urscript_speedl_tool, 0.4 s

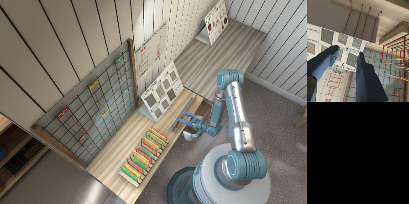R 232 1287 596, -70 53 48, -57 -1 -82, 50. Base. Camera 1467, 2 87 50, 100 -2 0

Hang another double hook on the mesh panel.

speedl(in_tool([0.202, -0.042, 0.075, -0.01, -0.01, 0.00]), a=5)
rq_move(114)
set_base([0.000, 0.000, 0.000])
